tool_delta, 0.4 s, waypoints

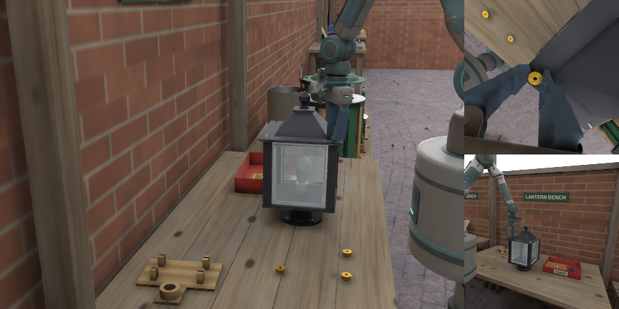R 288 380 1438, -1 100 0, -28 0 96, 22. Base. Camera 684, 0 29 96, 100 1 0

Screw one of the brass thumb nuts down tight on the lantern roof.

R491496500499500591510 B500500500
